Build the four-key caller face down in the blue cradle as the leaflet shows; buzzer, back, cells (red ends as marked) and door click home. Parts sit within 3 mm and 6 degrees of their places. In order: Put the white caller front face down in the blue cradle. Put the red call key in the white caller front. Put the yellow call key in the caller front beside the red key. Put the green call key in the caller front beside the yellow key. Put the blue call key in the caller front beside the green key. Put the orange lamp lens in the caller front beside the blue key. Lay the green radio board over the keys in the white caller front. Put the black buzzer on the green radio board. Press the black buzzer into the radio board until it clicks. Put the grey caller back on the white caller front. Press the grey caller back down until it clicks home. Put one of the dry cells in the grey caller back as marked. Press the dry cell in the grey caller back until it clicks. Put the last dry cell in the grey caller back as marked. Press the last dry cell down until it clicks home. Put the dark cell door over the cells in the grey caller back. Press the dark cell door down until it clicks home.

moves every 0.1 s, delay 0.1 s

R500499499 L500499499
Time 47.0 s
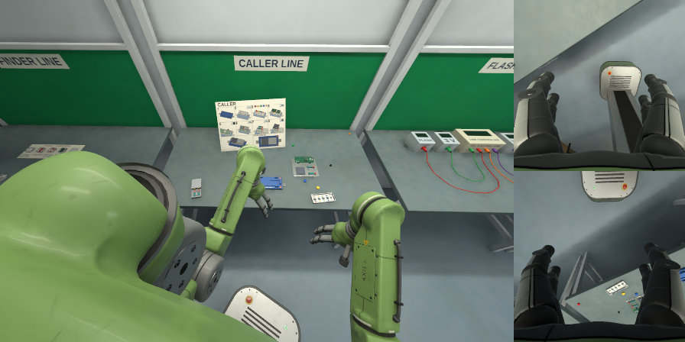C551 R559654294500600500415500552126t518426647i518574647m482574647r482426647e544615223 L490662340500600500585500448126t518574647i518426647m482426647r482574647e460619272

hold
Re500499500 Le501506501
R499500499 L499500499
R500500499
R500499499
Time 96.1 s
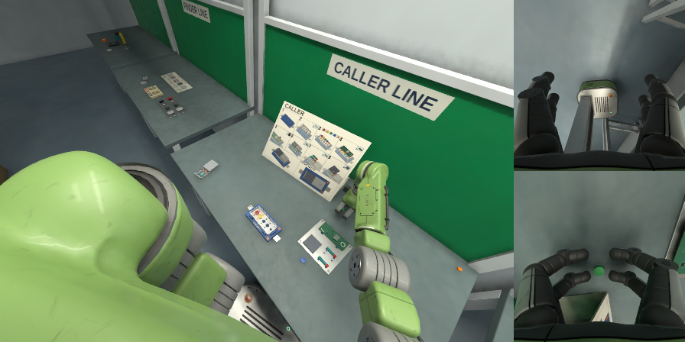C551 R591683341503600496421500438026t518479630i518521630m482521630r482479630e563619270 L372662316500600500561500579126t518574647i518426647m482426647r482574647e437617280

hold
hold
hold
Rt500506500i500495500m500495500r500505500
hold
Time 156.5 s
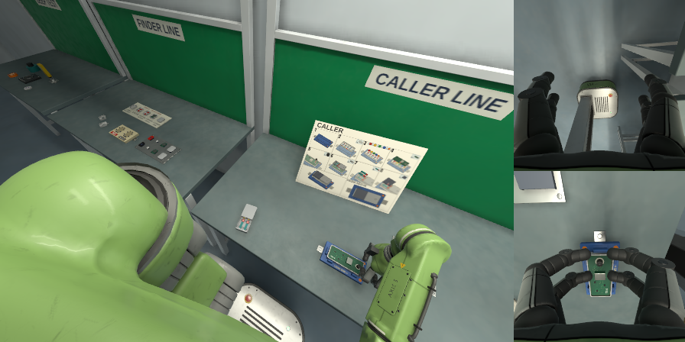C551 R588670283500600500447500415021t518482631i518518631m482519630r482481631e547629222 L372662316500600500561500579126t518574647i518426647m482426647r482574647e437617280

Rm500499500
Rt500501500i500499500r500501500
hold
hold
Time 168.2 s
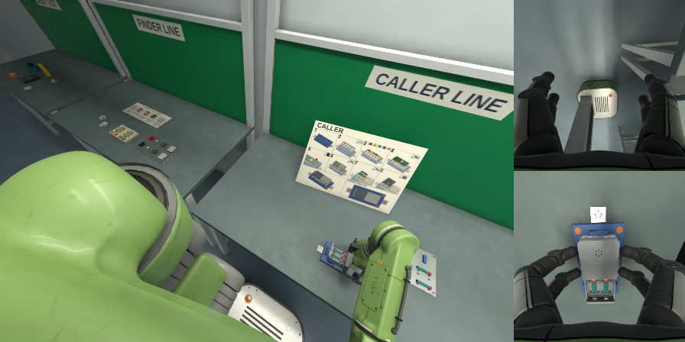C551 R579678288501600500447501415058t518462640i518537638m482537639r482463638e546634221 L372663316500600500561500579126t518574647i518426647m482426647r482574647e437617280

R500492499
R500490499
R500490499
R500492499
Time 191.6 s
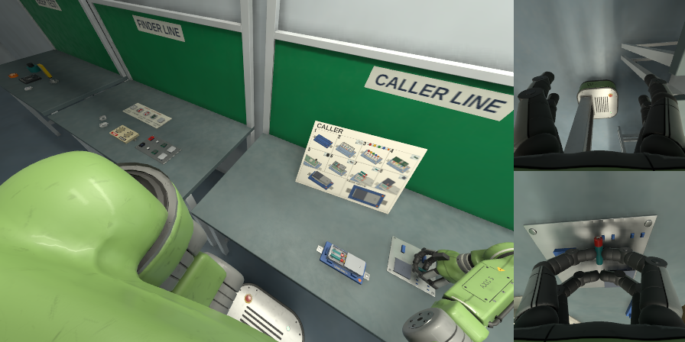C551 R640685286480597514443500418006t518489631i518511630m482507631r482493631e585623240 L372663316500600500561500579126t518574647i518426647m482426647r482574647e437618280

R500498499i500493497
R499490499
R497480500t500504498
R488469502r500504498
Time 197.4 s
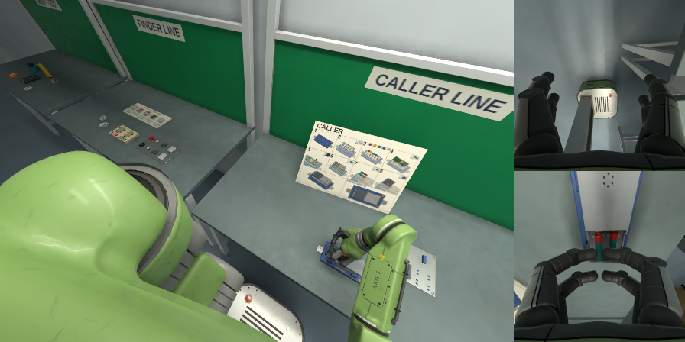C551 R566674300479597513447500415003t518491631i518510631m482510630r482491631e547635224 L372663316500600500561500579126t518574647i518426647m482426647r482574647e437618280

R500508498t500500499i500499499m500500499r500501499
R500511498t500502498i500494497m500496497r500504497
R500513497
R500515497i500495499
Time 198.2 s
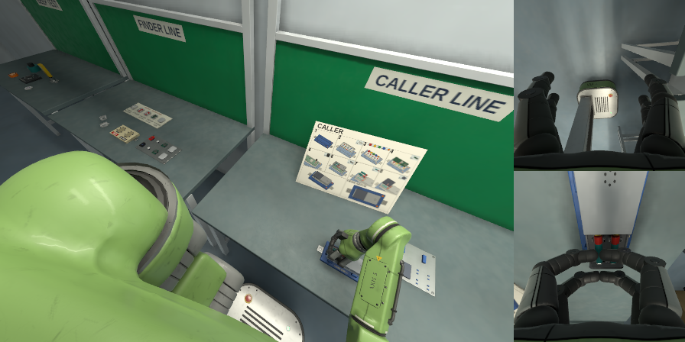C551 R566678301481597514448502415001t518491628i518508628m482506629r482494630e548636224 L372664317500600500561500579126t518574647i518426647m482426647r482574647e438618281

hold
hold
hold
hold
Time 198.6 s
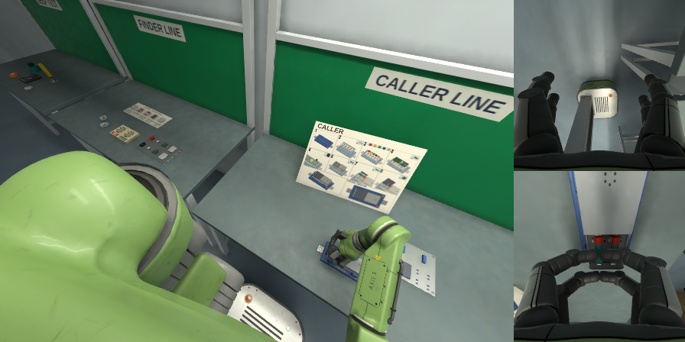C551 R566678301482597513447502415001t518491627i518508627m482506629r482494630e548636225 L372664317500600500561500579126t518574647i518426647m482426647r482574647e438618281

hold
hold
hold
R501506497t500502501i500496501m500498499r500502499
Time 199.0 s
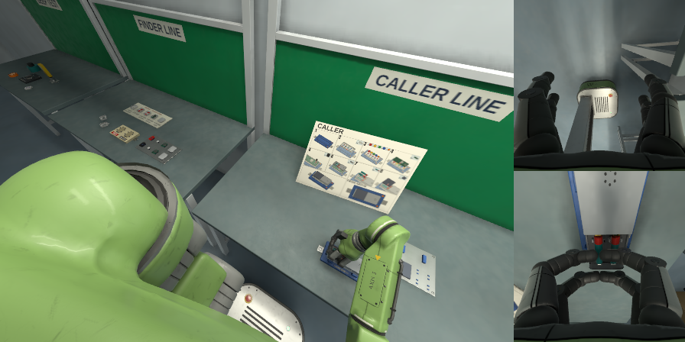C551 R566678301482597513448502415001t518491627i518508627m482506629r482494630e548636225 L372664317500600500561500579126t518574647i518426647m482426647r482574647e438618281

R501495497t500501500i500499500m500499500r500501500
R501485499t500500499i500501499m500501500r500499500
R501476500t500497500i500504500m500503500r500497500
R500474499t500490502i500511502m500511500r500489500
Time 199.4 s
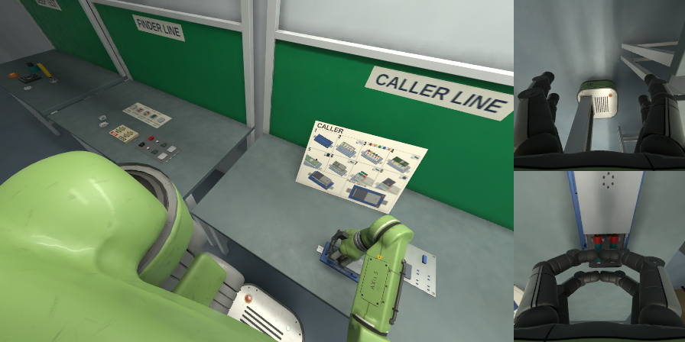C551 R565675299480597512448500415000t518491627i518507627m482507630r482493630e547635224 L372663316500600500561500579126t518574647i518426647m482426647r482574647e437618280

R499478498t500486504i500514503m500515500r500485500
R500485499t500490503m500512501
R501490500t500495501m500507501
Ri500503501
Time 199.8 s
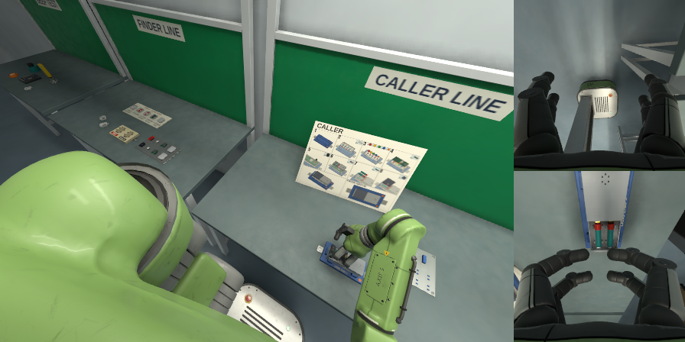C551 R566666300480597513448500415025t518478631i518520629m482520630r482480630e548631226 L372663316500600500561500579126t518574647i518426647m482426647r482574647e437618280

R501499499
hold
hold
R508500497500500499500t500498500i500502500m500502500r500498500
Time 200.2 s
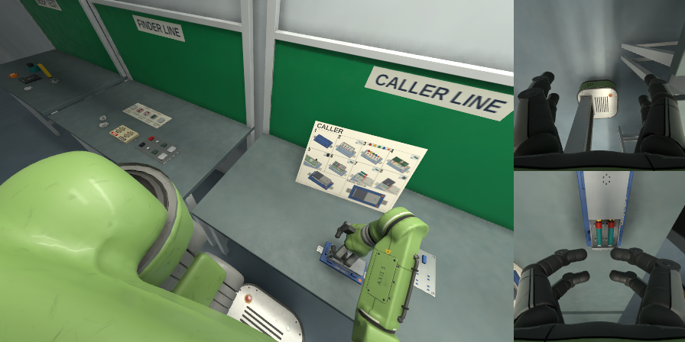C551 R565665300479597513448500415029t518477630i518522630m482522631r482477630e548631226 L372663316500600500561500579126t518574647i518426647m482426647r482574647e437618280

R517500495499500499500t500493500i500508500m500508500r500492500
R529501492498500498500t500489504i500513506m500513505r500487506
R539502490498501496500t500491504
R546502489498501495500
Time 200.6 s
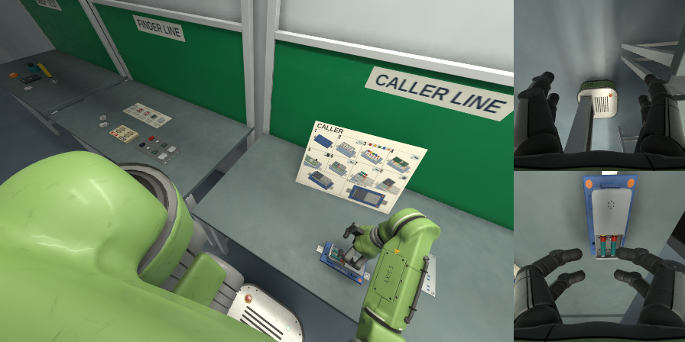C551 R572665298481597511448500415043t518470632i518529632m482529632r482471632e549629227 L372663316500600500561500579126t518574647i518426647m482426647r482574647e437618280

R550501488497501495500t500498501
R551501488497500495500i500501500
R551501488497500494500
R551503488497501494500t500499501
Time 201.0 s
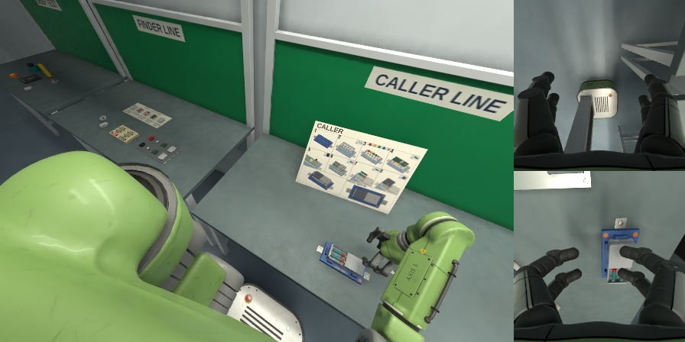C551 R595666293488599508447500415054t518465635i518536636m482535636r482464636e555626231 L372663316500600500561500579126t518574647i518426647m482426647r482574647e437618280

R550504488497501494500
R549506488497501494500t500499501
R547509488497500494500
R540514490497500495500e516499506 Le500501500
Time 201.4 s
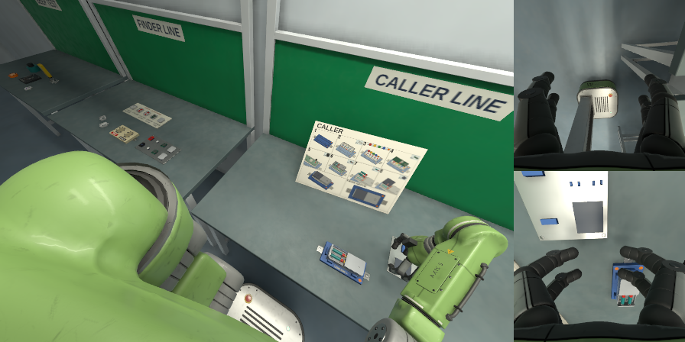C551 R615668288495600503446500416056t518464636i518536636m482535636r482464636e563624235 L372663316500600500561500579126t518574647i518426647m482426647r482574647e437618280

R530517493498501496500
R517516496499501497500
R506514498
R501508499
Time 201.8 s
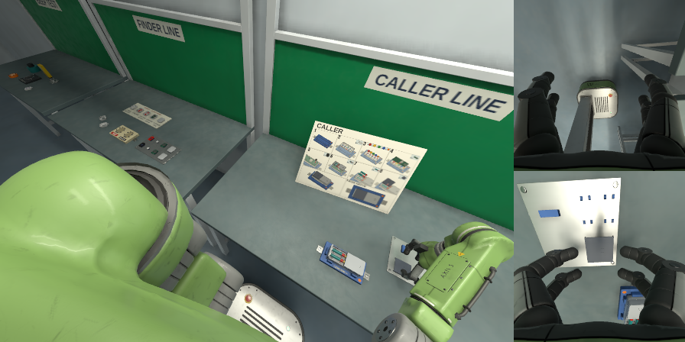C551 R626675286499600500445500416056t518464636i518536636m482535636r482464636e568625237 L371663316500600500561500579126t518574647i518426647m482426647r482574647e437618280

hold
hold
R500506498500499499500
R499512498500498499500
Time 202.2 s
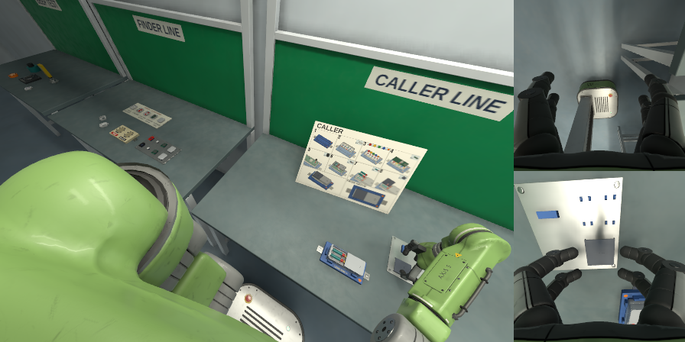C551 R626676286500600500445500416056t518464636i518536636m482535636r482464636e568626237 L372663316500600500561500579126t518574647i518426647m482426647r482574647e437618280

R499515498500498500500
R499514499
R500512499
R500509499
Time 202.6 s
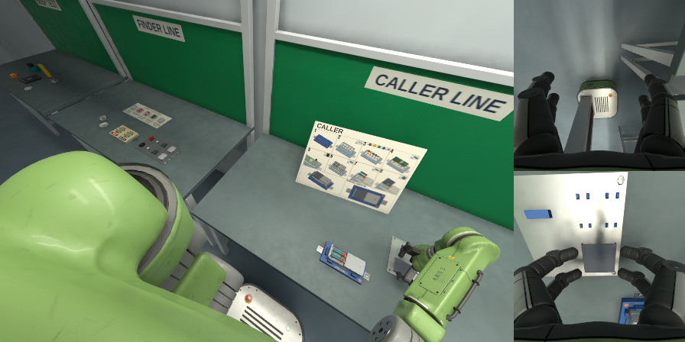C551 R626682285500600500447500415056t518464636i518536636m482535636r482464636e567628236 L372663316500600500561500579126t518574647i518426647m482426647r482574647e437618280

R500506499
R500503499
R500501499
hold
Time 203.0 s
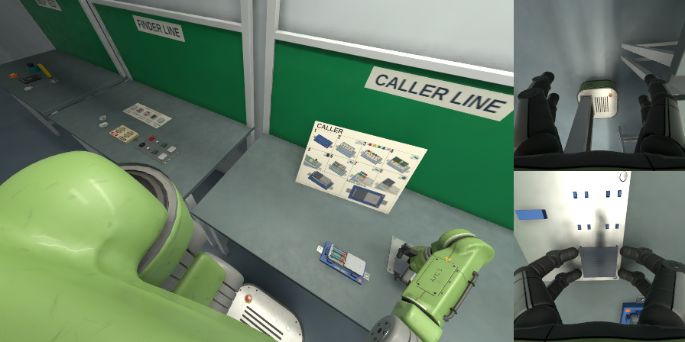C551 R626685285500600500447500415056t518464636i518536636m482535636r482464636e567629236 L372663316500600500561500579126t518574647i518426647m482426647r482574647e437618280

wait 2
Rt500505495i500495495m500495495r500504495
hold
Ri500496496m500496496r500504496
Ri500496498m500497498r500504498
Rm500495499r500504499
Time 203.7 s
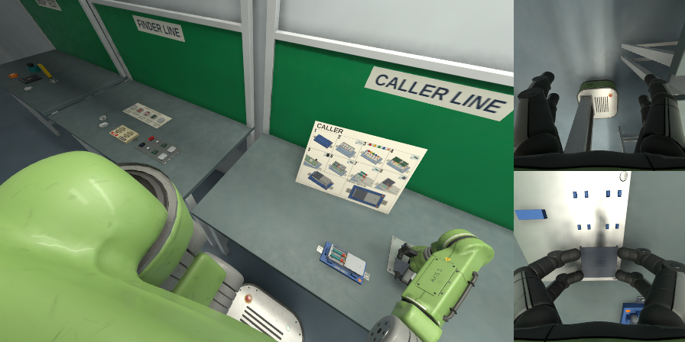C551 R626685285500600500447500415046t518469631i518531631m482531631r482468631e567629236 L372663316500600500561500579126t518574647i518426647m482426647r482574647e437618280

Rt500502500i500495500m500495500r500501500
Rt500499501i500499500m500499500
Rt500501501i500496499m500497499r500505499
Rt500504499i500493497m500494497r500508497
Rt500506499i500491497m500491497r500511496
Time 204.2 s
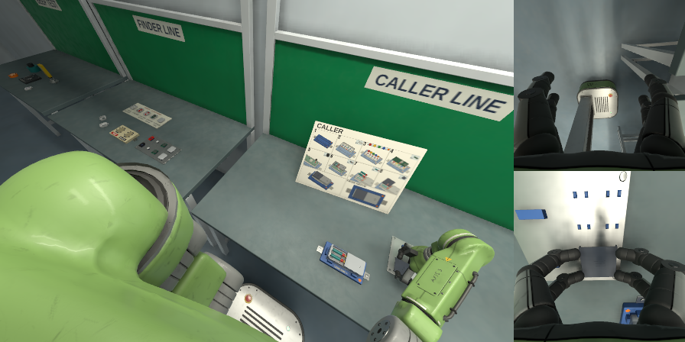C551 R626685285500600500447500415045t518468632i518529631m482529631r482469631e567629236 L372663316500600500561500579126t518574647i518426647m482426647r482574647e437618280

R500496499
R500487499m500491497
R495476500i500491496
R486466501
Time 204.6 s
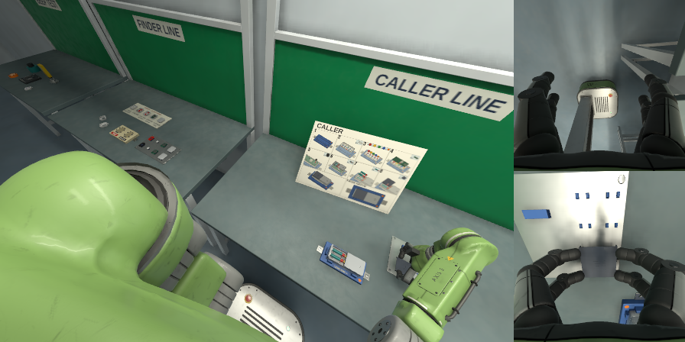C551 R626681285500600500447500415045t518468632i518529631m482529631r482469631e567629236 L372663316500600500561500579126t518574647i518426647m482426647r482574647e437618280

R473466503
R459472506
R450482507
R447489508
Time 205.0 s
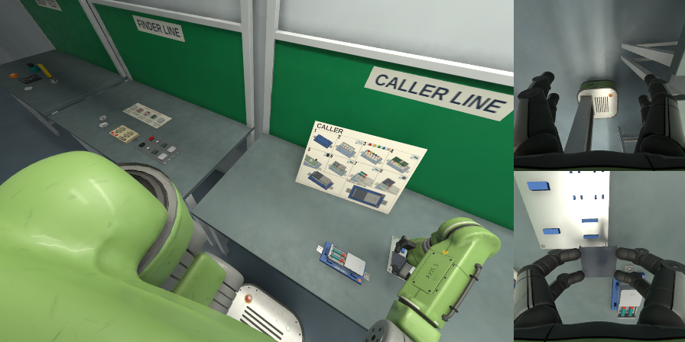C551 R613669287501600501447501415045t518468632i518529631m482529631r482469631e562625234 L372663316500600500561500579126t518574647i518426647m482426647r482574647e437618280

R446495508
R445499508
R445502508
R446504508
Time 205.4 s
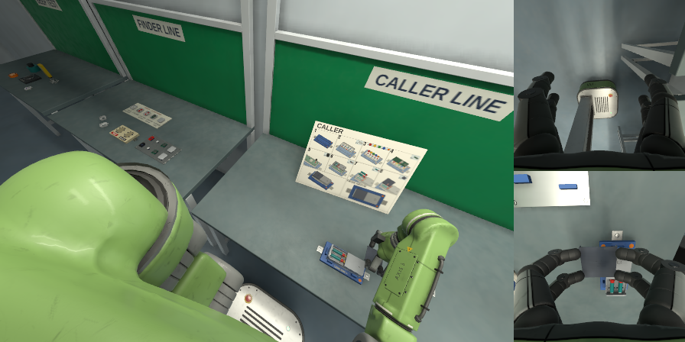C551 R594667291501600500447501415045t518468632i518529631m482529631r482469631e552626229 L372663316500600500561500579126t518574647i518426647m482426647r482574647e437618280

R449507507
R456510506500499501500
R469513504
R483513502
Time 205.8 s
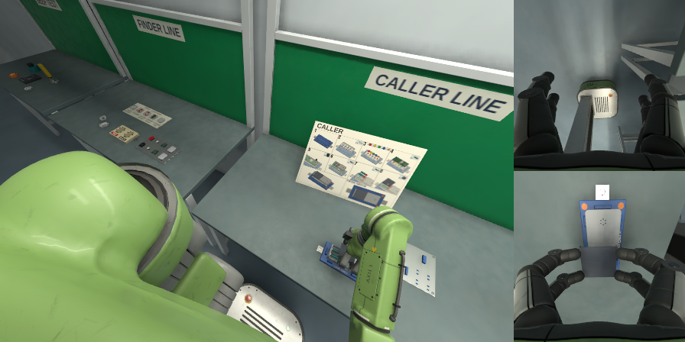C551 R572670294501600500448501415045t518468632i518529631m482529631r482469631e547629225 L372663316500600500561500579126t518574647i518426647m482426647r482574647e437618280

R493510500
R498505500
hold
hold
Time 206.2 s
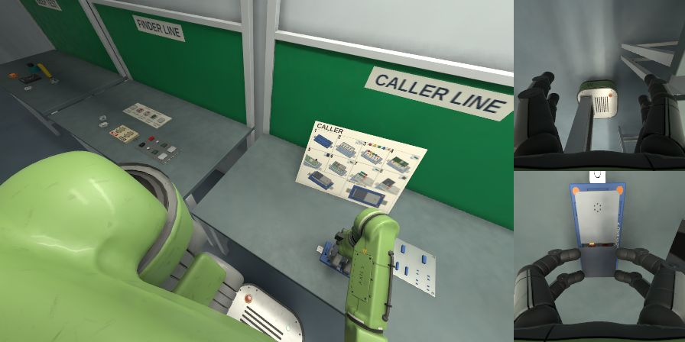C551 R568674295500600500448500415045t518468632i518529631m482529631r482469631e546631224 L372663316500600500561500579126t518574647i518426647m482426647r482574647e437618280

hold
R500502498502501503500
R500504499504501506500
R501505499504501506500
R501503499503500504500
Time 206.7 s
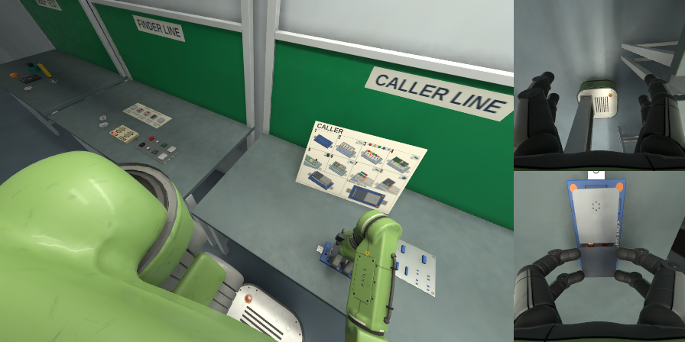C551 R568674295496600503447500415045t518468632i518529631m482529631r482469631e546632223 L372663316500600500561500579126t518574647i518426647m482426647r482574647e437618280

R502502498
R502501498500500500500
R502501498498500497500
R500501499496500494500t500506497
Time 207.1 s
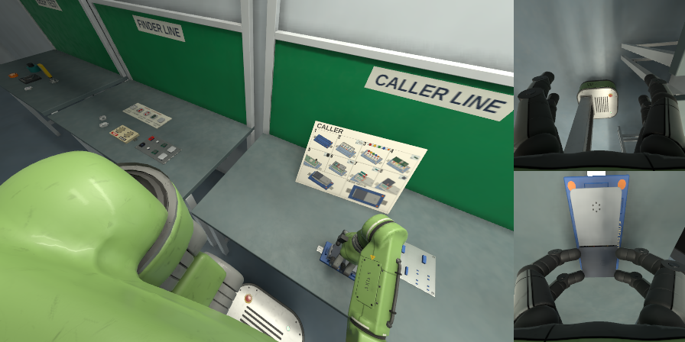C551 R568676295493600505447501415045t518468632i518529631m482529631r482469631e546633222 L372663316500600500561500579126t518574647i518426647m482426647r482574647e437618280

R500502500496500494500
R500502500
R501502499
R501502499
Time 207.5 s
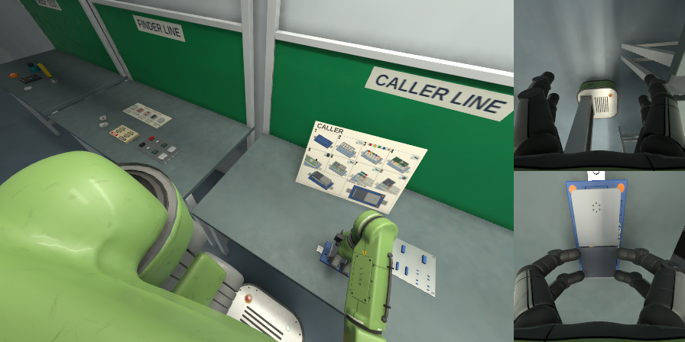C551 R569676295500600500447500415045t518468632i518529631m482529631r482469631e546633223 L372663316500600500561500579126t518574647i518426647m482426647r482574647e437618280

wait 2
Rt500504499i500493498m500493498r500508498
Rt500502499i500498499m500498499r500503499
Rt500500501i500501500m500501500r500499500
Rt500498502
Rt500498503i500502500m500502500r500497501
Rt500497504i500503501m500503501r500497502
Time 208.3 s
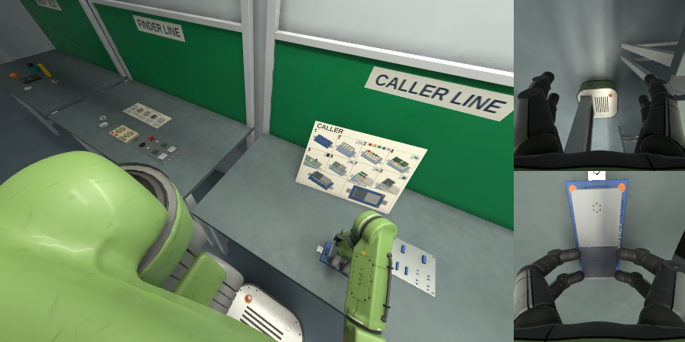C551 R569677295500600501447500415046t518467633i518530631m482530631r482469631e546633223 L372663316500600500561500579126t518574647i518426647m482426647r482574647e437618280

R500500499r500497502
hold
R500499499t500501499i500503503m500503503r500499502
R500495499t500501498r500499501
R501491499m500501502
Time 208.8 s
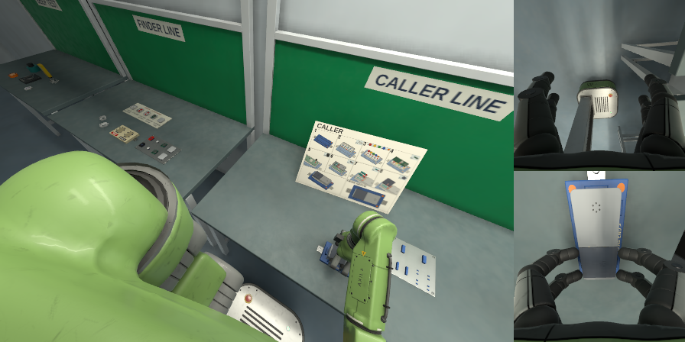C551 R568677295500600500447500415052t518465636i518533632m482533632r482466633e546633223 L372663316500600500561500579126t518574647i518426647m482426647r482574647e437618280

R501490499
R500491499
R500494499
hold
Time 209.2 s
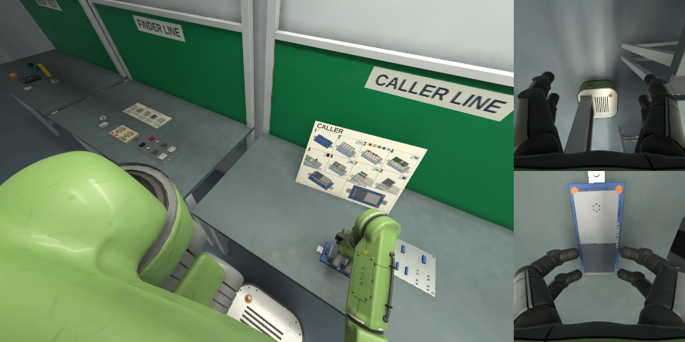C551 R568674295500600501447500415053t518466634i518535634m482535634r482465634e546631224 L372663316500600500561500579126t518574647i518426647m482426647r482574647e437618280

hold
Rt500502497i500497496m500497496r500503496
Rt500505496i500495496m500495496r500505496
Rt500504497i500495497r500505497
Rt500502499i500495499m500496499r500505499
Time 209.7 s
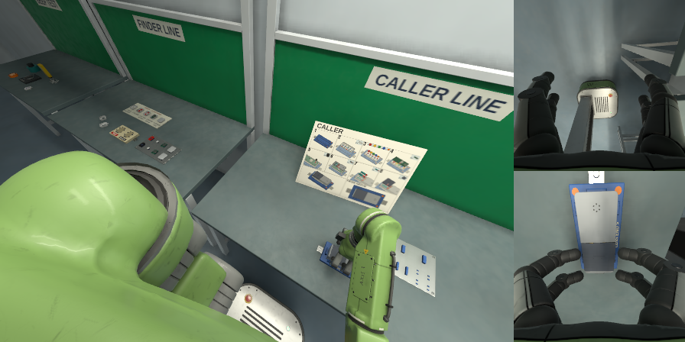C551 R568673295500600501447500415046t518470631i518531631m482531631r482469631e546631224 L372663316500600500561500579126t518574647i518426647m482426647r482574647e437618280

Ri500495500m500495500r500505500
Rt500501500i500495500m500495500r500505500
Rt500505500i500495500m500495500r500505500
Rt500505500i500495500m500495500r500505500
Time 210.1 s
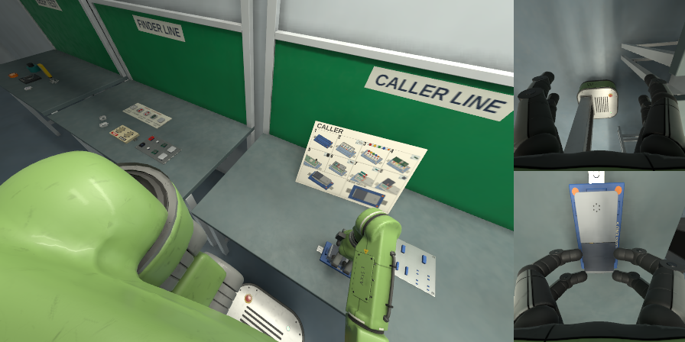C551 R568673295500600501447500415038t518471630i518526630m482526630r482475630e546631224 L372663316500600500561500579126t518574647i518426647m482426647r482574647e437618280

Rt500504500i500495500m500495500r500505500
Rt500503500i500495500m500495500r500504500
Rt500503500i500495500m500495500r500505500
Rt500504500i500495500m500495500r500504500
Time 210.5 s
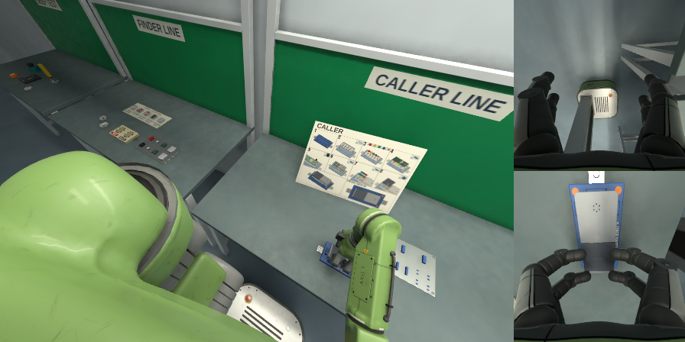C551 R568673295500600501447500415027t518477630i518520630m482520630r482480630e546631224 L372663316500600500561500579126t518574647i518426647m482426647r482574647e437618280

Rt500504500i500495500m500495500r500504500
Rt500504500i500495500m500495500r500504500
Rt500504500i500495500m500495500r500504500
Rt500504500i500495500m500495500r500504500
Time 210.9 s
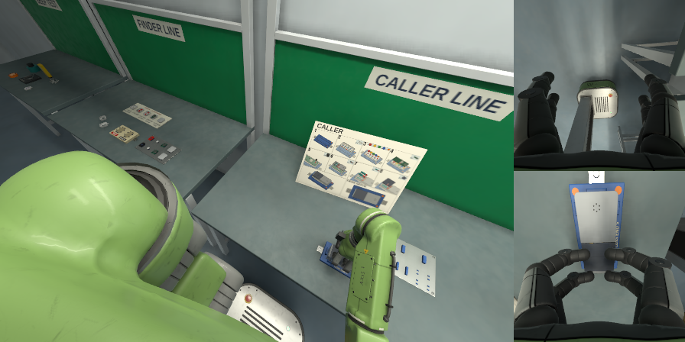C551 R568673295500600501447500415016t518482631i518514630m482514630r482485630e546631224 L372663316500600500561500579126t518574647i518426647m482426647r482574647e437618280

Rt500504500i500495500m500495500r500504500
Rt500505500i500495500m500495500r500504500
Rt500505500i500495500m500495500r500504500
Rt500505500i500495500m500495500r500505500
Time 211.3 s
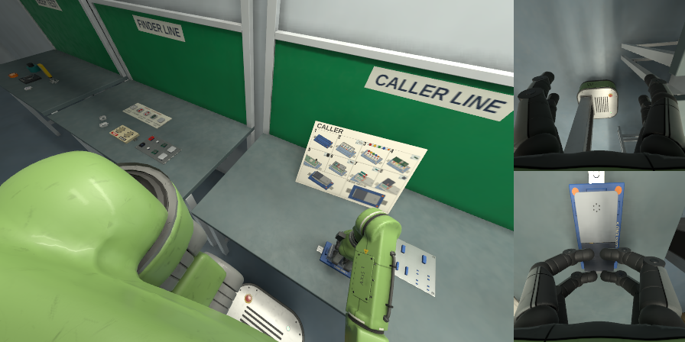C551 R568673295500600501447500415005t518487631i518508630m482508630r482490630e546631224 L372663316500600500561500579126t518574647i518426647m482426647r482574647e437618280

Rt500505500r500505500
Rt500505500m500498500r500505500
Rt500505500
Rt500501498i500497498m500496498r500503498
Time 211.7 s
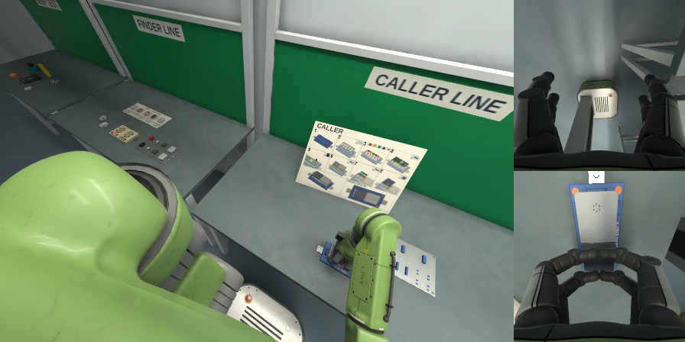C551 R568673295500600501447500415000t518492631i518505631m482506632r482493631e546631224 L372663316500600500561500579126t518574647i518426647m482426647r482574647e437618280

R501500500t500502498i500495497m500495497r500505497
R501501500
hold
R500501499i500496498
R500501499r500504497
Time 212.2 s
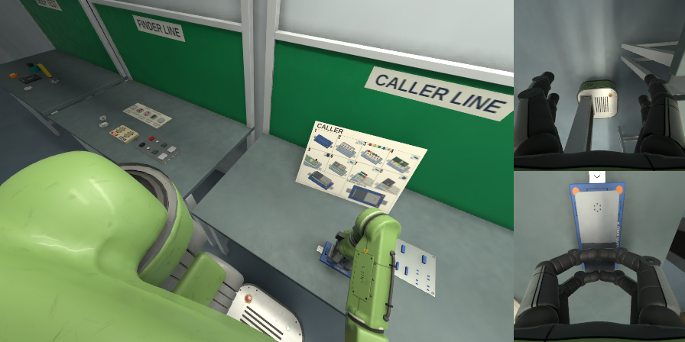C551 R569673295500600500447500415000t518492631i518505631m482506631r482494631e546631224 L372663316500600500561500579126t518574647i518426647m482426647r482574647e437618280

R500502499r500504498
R500502499r500503498
R501502499i500497498m500496498
R501502499
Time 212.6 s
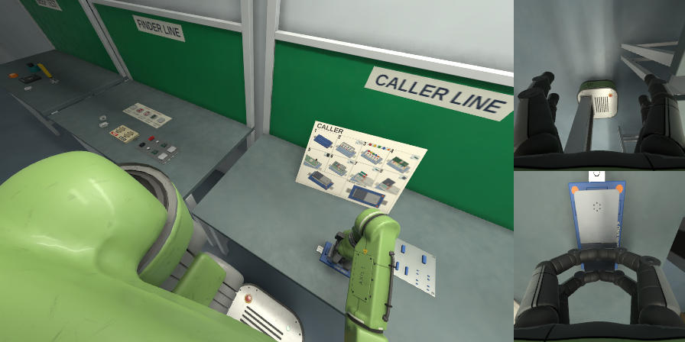C551 R568674295500600501447500415000t518492631i518505631m482506631r482493631e546632224 L372663316500600500561500579126t518574647i518426647m482426647r482574647e437618280

R501503499t500502499
R500503499m500497498
R500503499r500503498
R500503499t500501499
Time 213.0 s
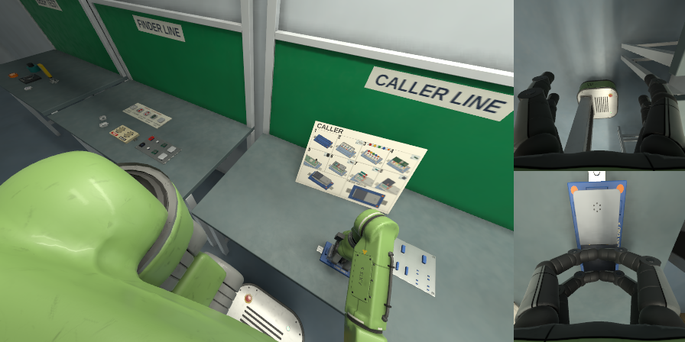C551 R568675295500600500447500415000t518492631i518505631m482506631r482493631e546632224 L372663316500600500561500579126t518574647i518426647m482426647r482574647e437618280

R501504499
R501505499m500497498
R500507499
R500509498t500506496i500491494m500491494r500509494
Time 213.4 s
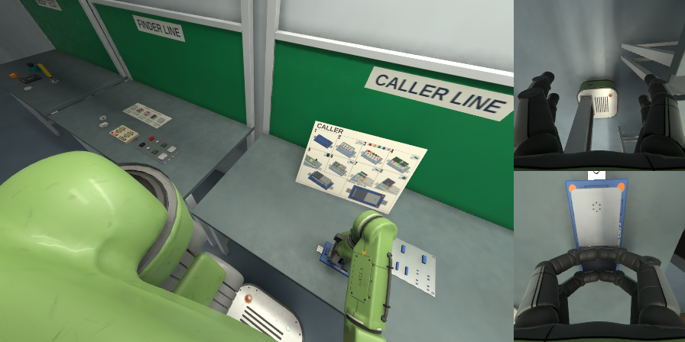C551 R568677295500600501447500415000t518492630i518505630m482506631r482493631e546633223 L372663316500600500561500579126t518574647i518426647m482426647r482574647e437618280

R500511497499499500500t500515489i500479483m500478483r500522483
R500513497t500522482i500470471m500469471r500531471
R500514497t500522482i500469470m500468470r500532470
R500515497r500532471
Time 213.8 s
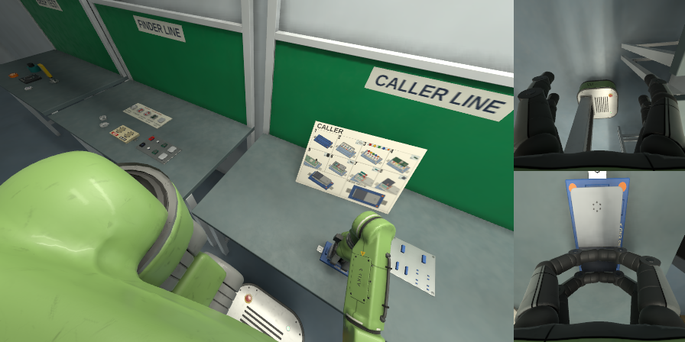C551 R569678295501600501448501415000t518494628i518504628m482505628r482494628e546634224 L372664317500600500561500579126t518574647i518426647m482426647r482574647e438619281

Rt500521483i500468471m500468471
hold
R500516497
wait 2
R500507498t500518487i500472477m500471477r500529477
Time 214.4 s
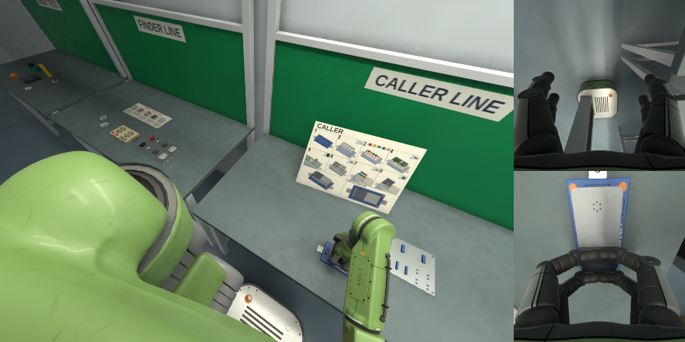C551 R569678296501600502448502415000t518494628i518504628m482505628r482494628e546634224 L372664317500600500561500579126t518574647i518426647m482426647r482574647e438619281

R501499499t500502500i500491497m500491497r500510497
R501493500t500478509i500522509m500522509r500480509
R501488499t500470508i500534509m500534509r500468509
R501480498t500474506i500533508
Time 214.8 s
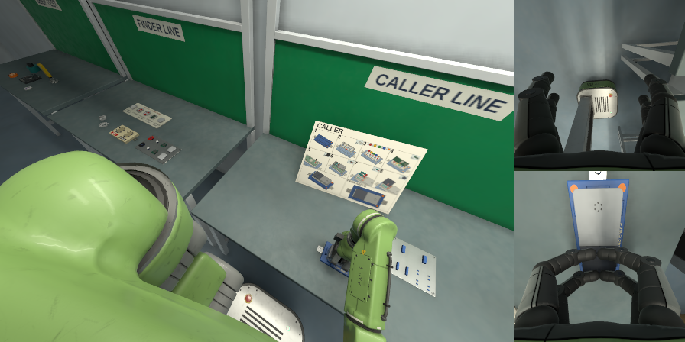C551 R568676295500600500448500415013t518483634i518512634m482513634r482487634e546633223 L372663316500600500561500579126t518574647i518426647m482426647r482574647e437618280

R502474496t500486501
R507469493t500495501
R513468490t500499501
R518471487
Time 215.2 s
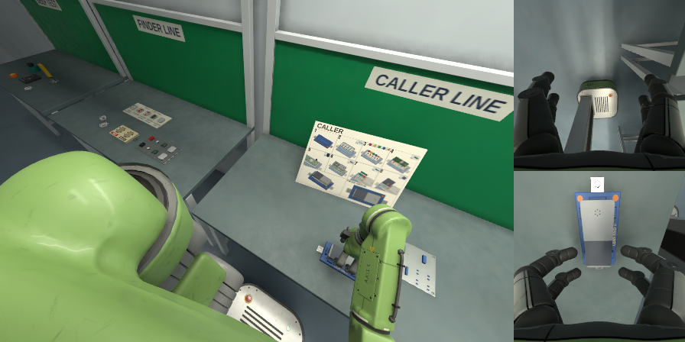C551 R570666294500600500448500415059t518463637i518537639m482537638r482463638e546628224 L372663316500600500561500579126t518574647i518426647m482426647r482574647e437618280

R519476485t500499501
R518483486
R515488488
R512492491
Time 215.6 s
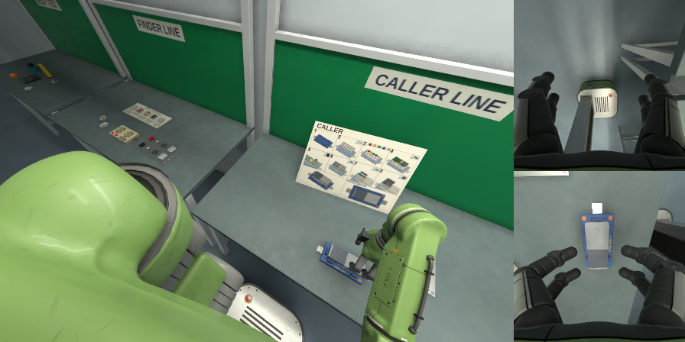C551 R578655288500600500448500415060t518462639i518538639m482538638r482462638e546620223 L372663316500600500561500579126t518574647i518426647m482426647r482574647e437618280

R508495493
R504498496
hold
hold
